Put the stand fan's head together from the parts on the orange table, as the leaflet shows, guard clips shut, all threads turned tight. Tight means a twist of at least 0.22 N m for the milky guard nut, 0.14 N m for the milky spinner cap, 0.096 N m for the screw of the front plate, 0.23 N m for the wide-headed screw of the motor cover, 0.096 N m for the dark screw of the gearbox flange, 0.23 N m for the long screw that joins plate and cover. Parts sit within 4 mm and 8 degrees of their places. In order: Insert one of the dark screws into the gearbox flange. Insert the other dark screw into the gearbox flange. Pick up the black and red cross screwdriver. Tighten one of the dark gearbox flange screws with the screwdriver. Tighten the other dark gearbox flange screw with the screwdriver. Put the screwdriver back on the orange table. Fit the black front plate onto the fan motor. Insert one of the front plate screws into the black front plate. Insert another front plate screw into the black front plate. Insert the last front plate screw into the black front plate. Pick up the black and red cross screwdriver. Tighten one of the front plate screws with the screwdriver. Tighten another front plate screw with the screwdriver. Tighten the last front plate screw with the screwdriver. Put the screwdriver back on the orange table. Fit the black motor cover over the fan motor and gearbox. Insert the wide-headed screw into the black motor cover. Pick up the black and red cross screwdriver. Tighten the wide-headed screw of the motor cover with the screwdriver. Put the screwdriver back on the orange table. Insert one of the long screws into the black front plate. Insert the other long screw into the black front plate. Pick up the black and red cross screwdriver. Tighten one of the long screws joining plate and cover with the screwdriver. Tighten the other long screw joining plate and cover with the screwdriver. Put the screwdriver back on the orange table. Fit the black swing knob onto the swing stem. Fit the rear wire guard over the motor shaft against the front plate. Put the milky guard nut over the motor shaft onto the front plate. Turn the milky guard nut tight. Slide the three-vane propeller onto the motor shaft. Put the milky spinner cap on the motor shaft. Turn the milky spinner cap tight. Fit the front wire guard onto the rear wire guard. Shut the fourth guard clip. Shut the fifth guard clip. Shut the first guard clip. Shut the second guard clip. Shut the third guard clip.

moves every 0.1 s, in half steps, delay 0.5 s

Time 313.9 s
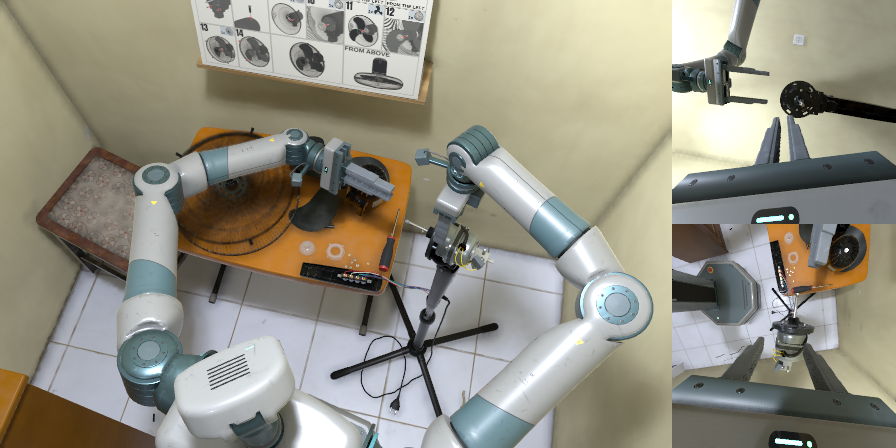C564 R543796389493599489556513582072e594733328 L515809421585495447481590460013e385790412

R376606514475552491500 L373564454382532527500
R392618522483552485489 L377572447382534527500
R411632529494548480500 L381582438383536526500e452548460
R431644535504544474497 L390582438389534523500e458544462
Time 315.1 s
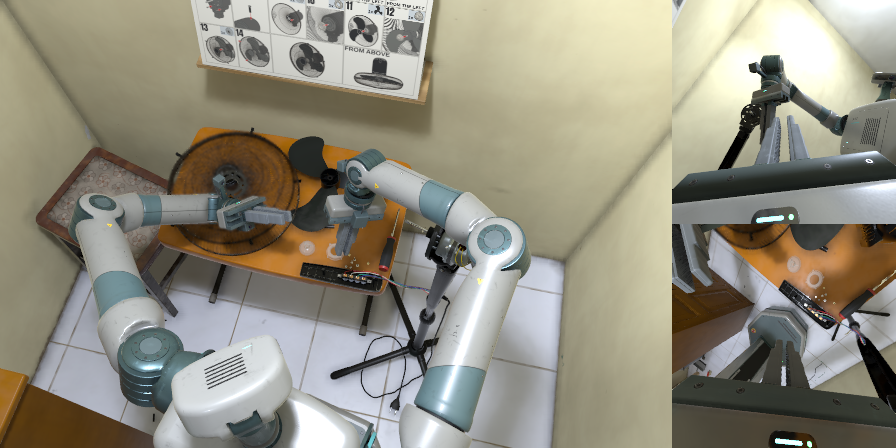C564 R490847398481594473595525520007e559757359 L458827411579450464439445442013e357801398

R511584512516490493500
hold
L502496497
hold
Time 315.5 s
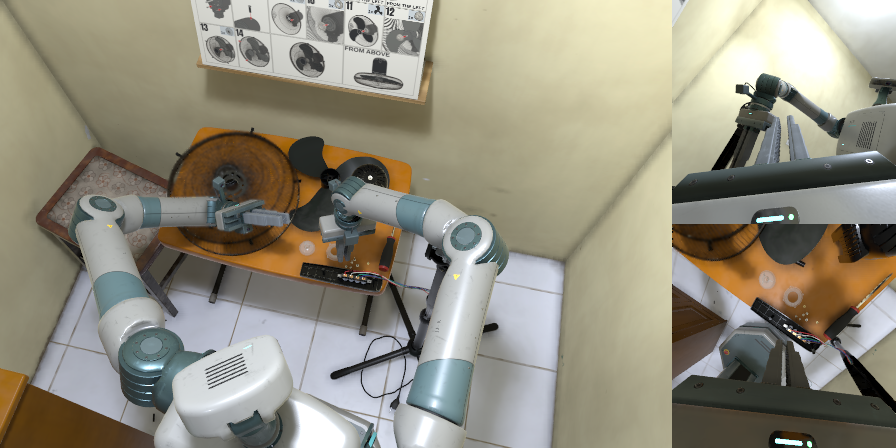C564 R493873405495600491596507527007e551765362 L458827411579450464439445443013e356801398

hold
R501498498
hold
hold
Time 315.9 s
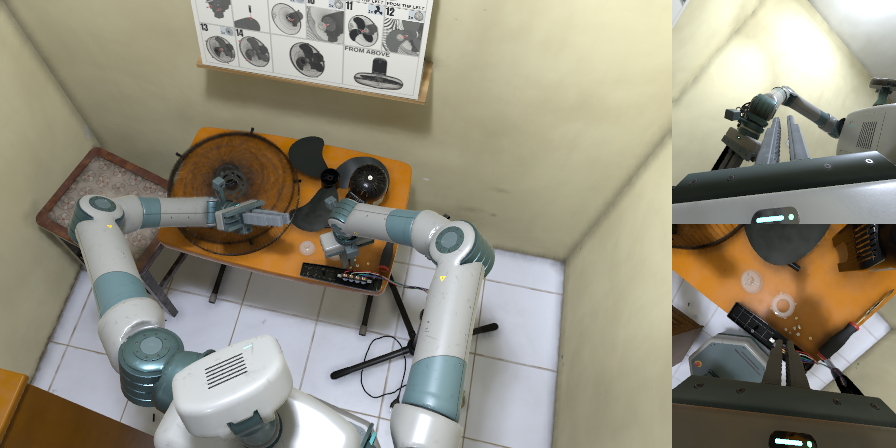C564 R494886407500600499595500532007e549770363 L458827411579450464439444443013e356801398

L502498497
R504498498
hold
L502498497
R501498498
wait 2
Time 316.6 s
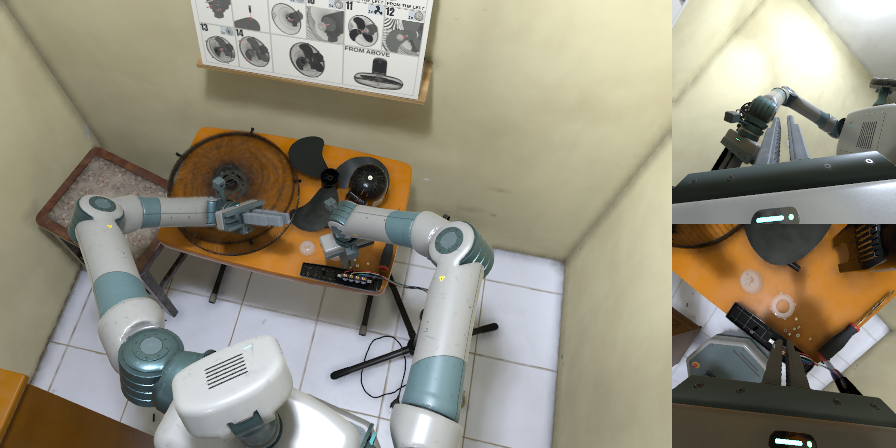C564 R494887407500600500595500533007e549770363 L458827411579450464439445443013e356801398

R495506511
R492516524
R488526530
R490532531
R492536521
R495534511
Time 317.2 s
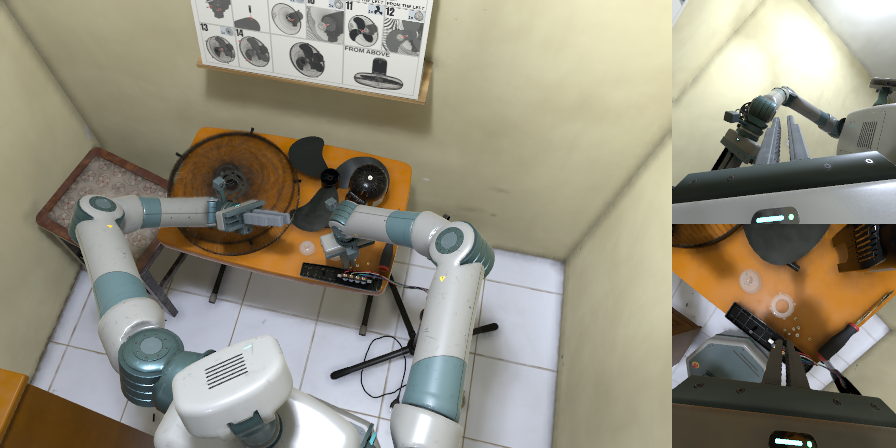C564 R495887407500600500595500533007e549771363 L458827411579450464439445443013e357801398

R499526502e488534500
Re497524498
hold
hold
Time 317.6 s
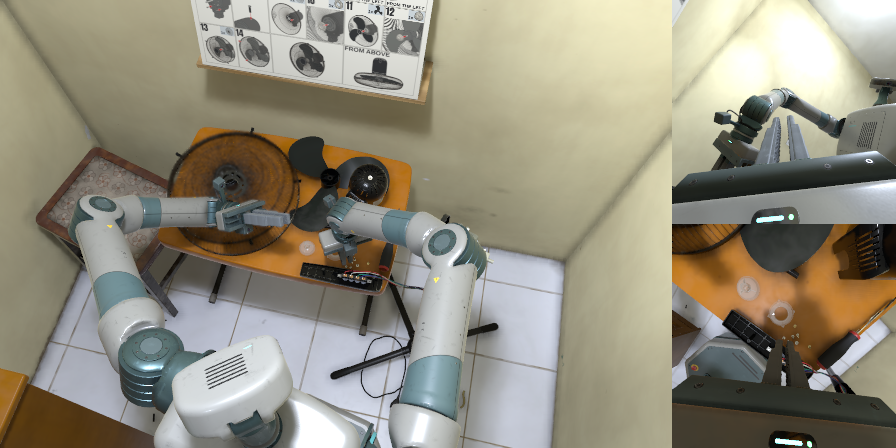C564 R493891412500600500595500533007e545777364 L458827411579450464439445443013e357801398

hold
hold
R501504498
R501510498
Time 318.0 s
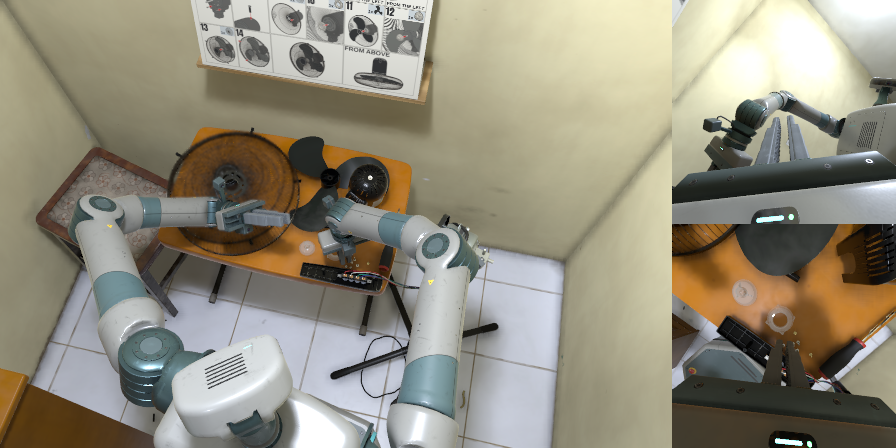C564 R492895413500600500595500533007e544780364 L458827411579450464439445443013e357801398

R501516498
R498516499
hold
R499506497
hold
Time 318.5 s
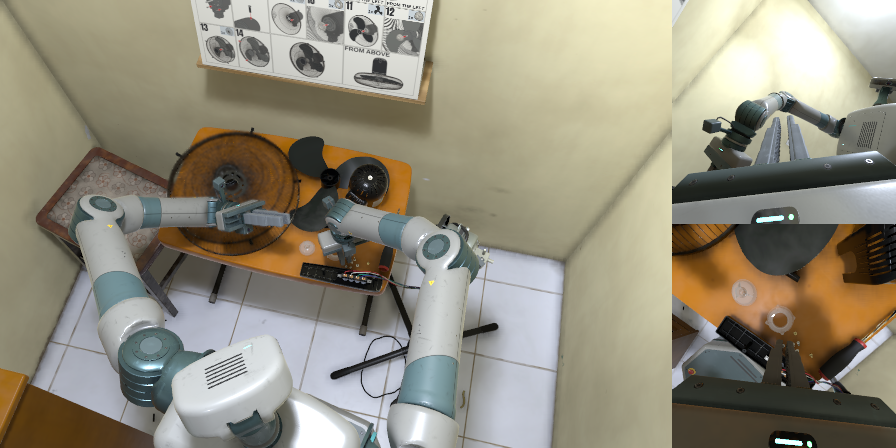C564 R493896413500600500595500533007e544781364 L458827411579450464439445443013e357801398

hold
hold
R501506498
R499512497
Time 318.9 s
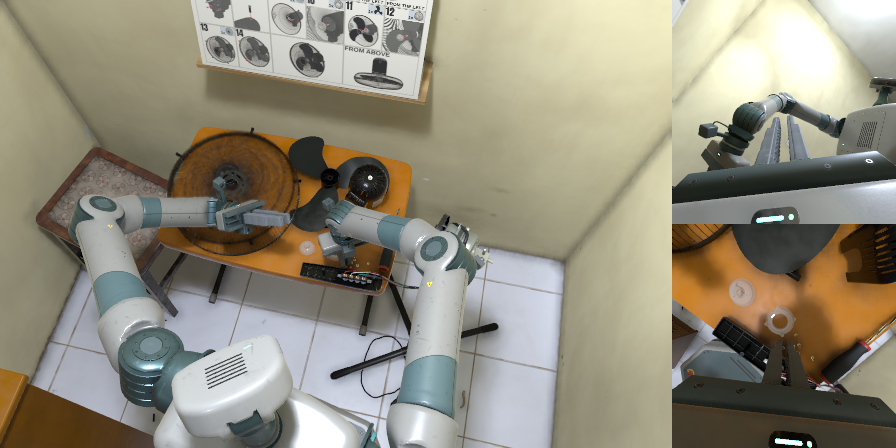C564 R492898413500600500595500533007e543783363 L458827411579450464439445443013e357801398

R499514497
hold
R501502498
hold
hold
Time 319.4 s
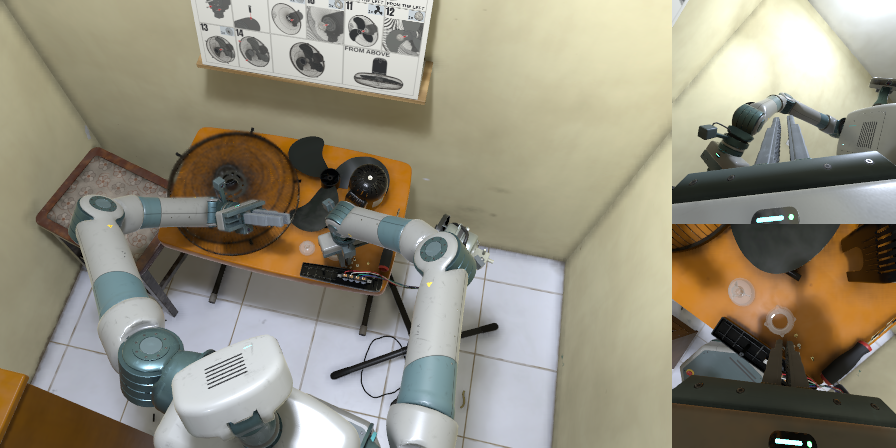C564 R492899413500600500595500533007e543784363 L458827411579450464439445443013e357801398

R501498498500500500497
hold
hold
hold
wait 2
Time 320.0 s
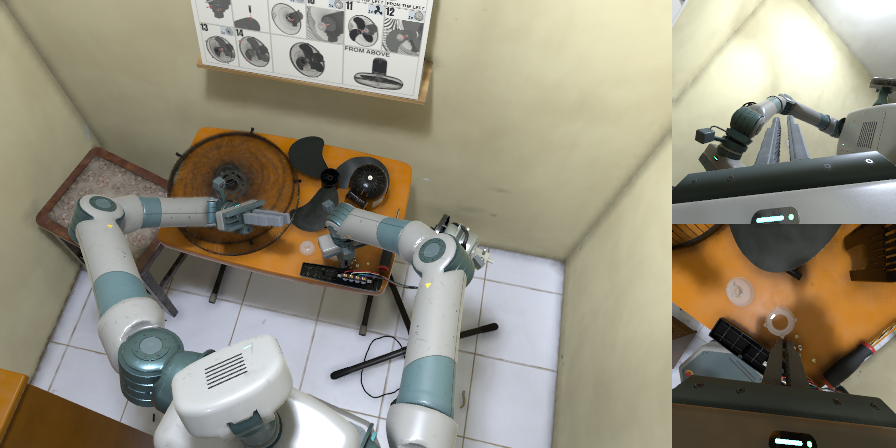C564 R492901413500600500595500533007e543785363 L458827411579450464439445443013e357801398

R499468497
R499438497
R499406497502498501500
R496390495503496507500
R487370490506490518500
R477352483510486530500
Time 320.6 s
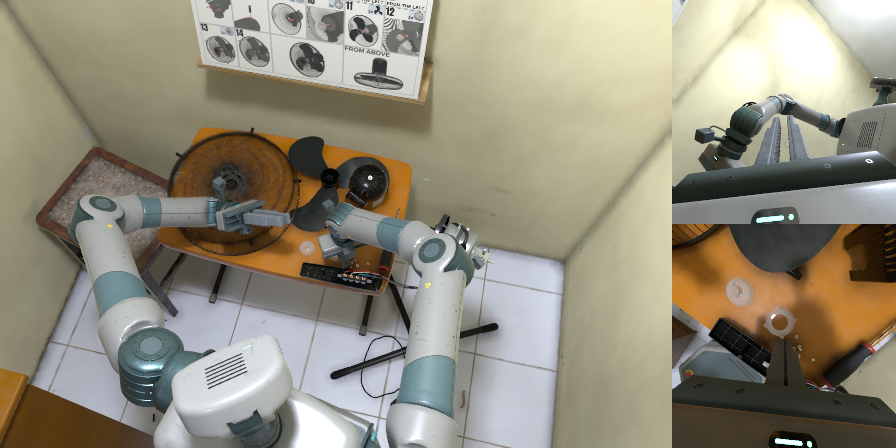C564 R492900413500600500595500533002e543785363 L458827411579450464439445443013e357801398

R471338479513480539500
R468330475517478544500
R471326475521480549500e620440440
R475324472525482551500e624450429
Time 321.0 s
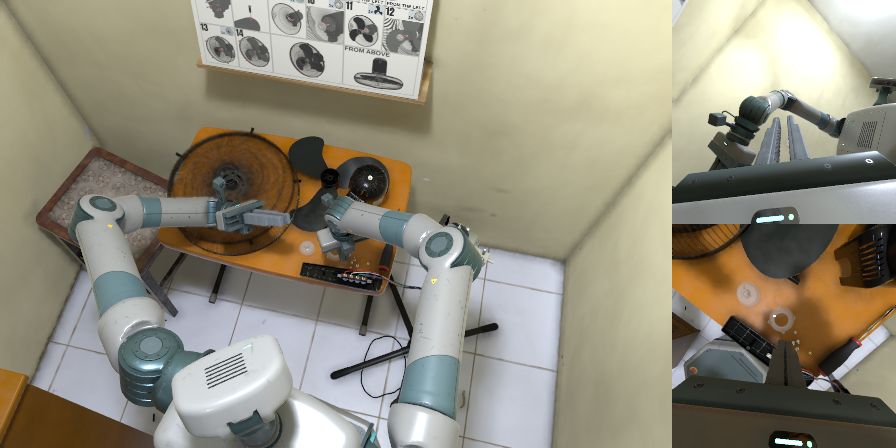C564 R492887413498600501594501534002e548773363 L458827411579450464439445443013e357801398

R482326472526488556500e629468418
R490328470527492559500e629496411 L505496496
R499338471526498561500e630518402 L517488492
R508344472525504563500 L531478484
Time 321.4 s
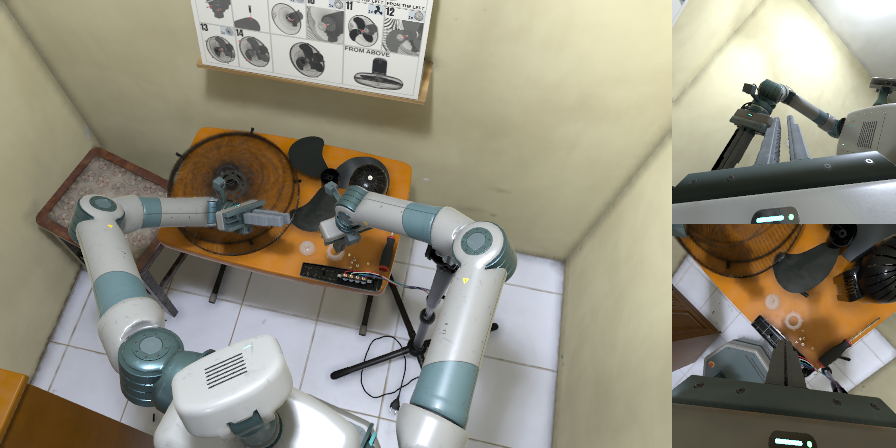C564 R487862410478597508588516544002e566760356 L458827411579450464439445443013e357801398

R515354472525508563500 L543470477
R516366475523510561500 L548468476
R497402486519510552500 L549466474
R476446501513508539500 L551466475
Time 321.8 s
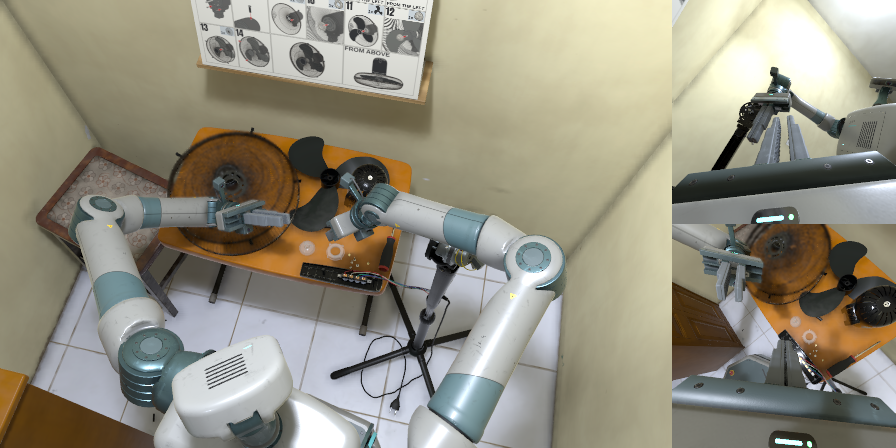C564 R484836406451585518578534553002e586756342 L458827411579450464439444443013e357801398

R470478507 L550466477
R477494507504502512500 L549466479
L550466477
L548468476e518492513
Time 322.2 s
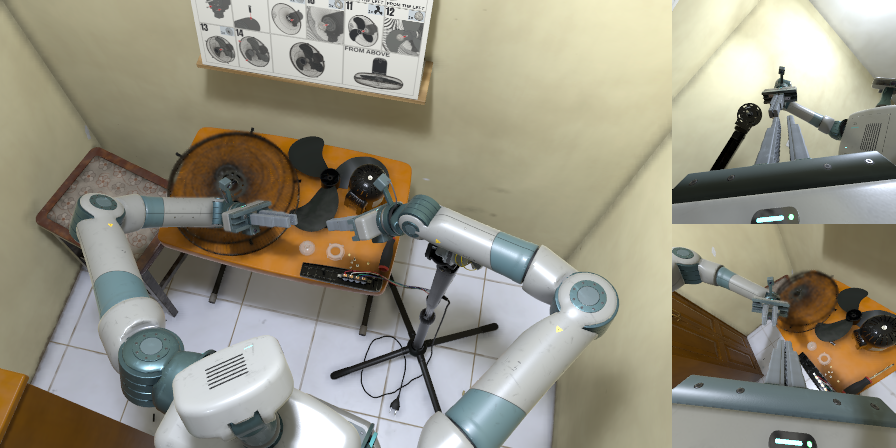C564 R486813402428562531566550556002e602763327 L464823408579450464439445443013e357799399

L536476480
L520486487
hold
hold
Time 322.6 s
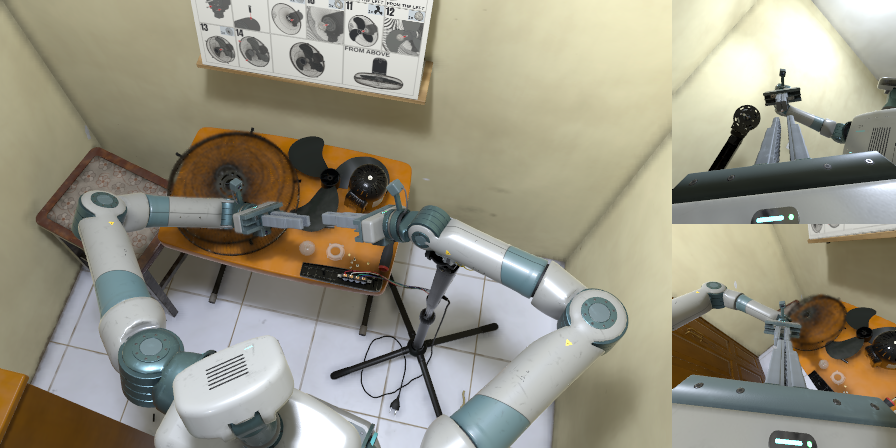C564 R482809404421551535561556556002e602767327 L472818405579450464439445443013e359799400

hold
hold
hold
hold
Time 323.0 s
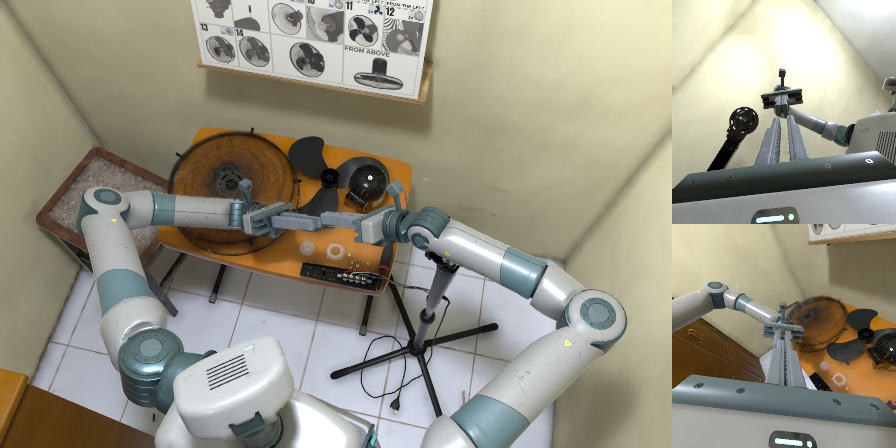C564 R482809404421550535560556557002e602767327 L478815402579450464439445443013e360798401

hold
hold
hold
L514492492
L526488488
L526486488
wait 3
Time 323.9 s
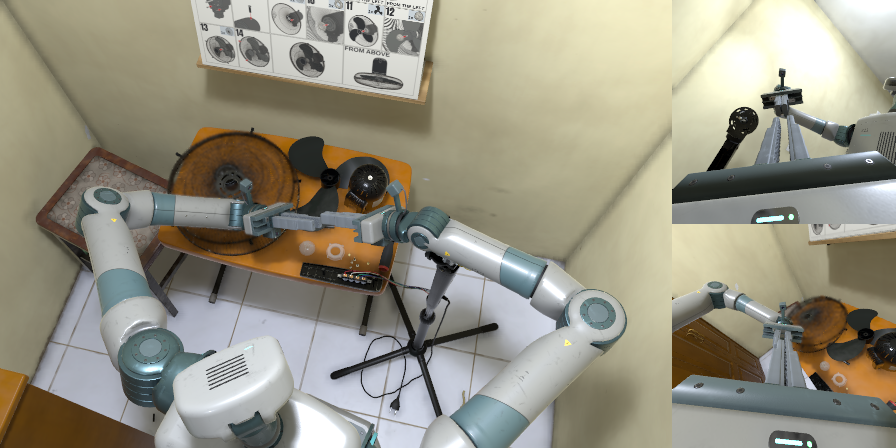C564 R482809404421550535561556557002e602767327 L478814402579450464439444443013e361798401

hold
L505496496
L509494494
L511492493
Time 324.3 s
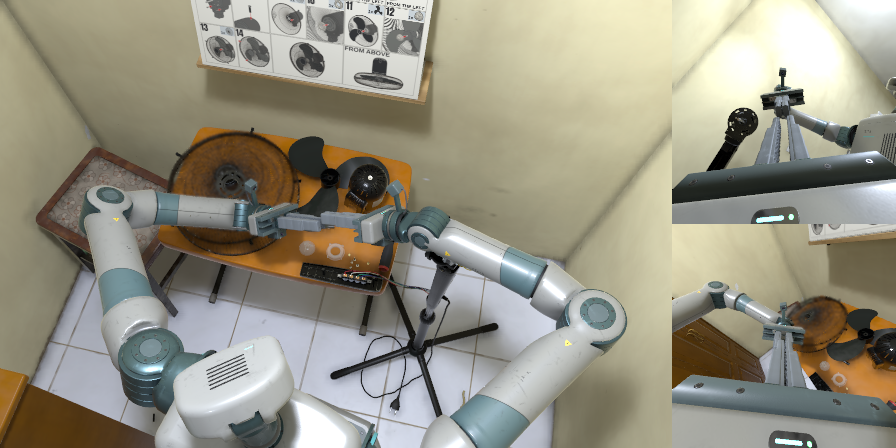C564 R482809404421550535561556557002e602767327 L481813401579450464439445443013e362798402

L511490493
L509492494
hold
hold
hold
